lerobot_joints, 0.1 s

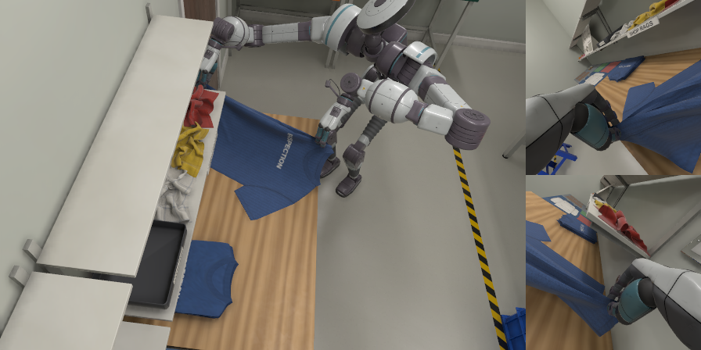R joints 72 59 -8 110 61 -79 7, 764 -440 975, 22 -3 -97, 94 26 21, 0, tips 22 51 151, 31 70 154, 6 67 153. L joints 151 49 -105 140 59 -92 106, 611 134 974, 16 4 -99, -95 -25 -17, 2, tips 24 -48 152, 30 -71 154, 6 -70 153. Torso joints 291. Base. Camera 1596 662 2194, -45 -38 -81, -71 70 7
{"right_j1.pos": 71.6, "right_j2.pos": 58.8, "right_j3.pos": -8.5, "right_j4.pos": 110.1, "right_j5.pos": 60.6, "right_j6.pos": -78.7, "right_j7.pos": 7.3, "right_grip.pos": 0, "right_thumb_x.pos": 22.2, "right_thumb_y.pos": 51.1, "right_thumb_z.pos": 151.0, "right_index_x.pos": 30.8, "right_index_y.pos": 70.0, "right_index_z.pos": 154.1, "right_middle_x.pos": 5.6, "right_middle_y.pos": 67.0, "right_middle_z.pos": 153.2, "left_j1.pos": 151.5, "left_j2.pos": 49.2, "left_j3.pos": -105.3, "left_j4.pos": 140.1, "left_j5.pos": 59.1, "left_j6.pos": -92.2, "left_j7.pos": 105.6, "left_grip.pos": 2, "left_thumb_x.pos": 24.5, "left_thumb_y.pos": -48.3, "left_thumb_z.pos": 151.7, "left_index_x.pos": 30.3, "left_index_y.pos": -71.3, "left_index_z.pos": 154.2, "left_middle_x.pos": 6.1, "left_middle_y.pos": -70.1, "left_middle_z.pos": 153.3, "t1.pos": 291.5, "forward.pos": 0.0, "left.pos": 0.0, "turn_left.pos": 0.0}

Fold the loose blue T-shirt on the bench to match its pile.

{"right_j1.pos": 71.8, "right_j2.pos": 58.8, "right_j3.pos": -8.5, "right_j4.pos": 110.0, "right_j5.pos": 60.9, "right_j6.pos": -79.1, "right_j7.pos": 7.3, "right_grip.pos": 0, "right_thumb_x.pos": 23.7, "right_thumb_y.pos": 68.7, "right_thumb_z.pos": 144.0, "right_index_x.pos": 29.5, "right_index_y.pos": 55.1, "right_index_z.pos": 148.0, "right_middle_x.pos": 6.1, "right_middle_y.pos": 61.4, "right_middle_z.pos": 150.4, "left_j1.pos": 151.0, "left_j2.pos": 49.4, "left_j3.pos": -104.6, "left_j4.pos": 139.9, "left_j5.pos": 59.1, "left_j6.pos": -92.2, "left_j7.pos": 104.8, "left_grip.pos": 0, "left_thumb_x.pos": 24.3, "left_thumb_y.pos": -66.6, "left_thumb_z.pos": 144.3, "left_index_x.pos": 29.6, "left_index_y.pos": -56.6, "left_index_z.pos": 148.7, "left_middle_x.pos": 6.0, "left_middle_y.pos": -65.2, "left_middle_z.pos": 150.6, "t1.pos": 291.5, "forward.pos": 0.1, "left.pos": 0.2, "turn_left.pos": 0.0}
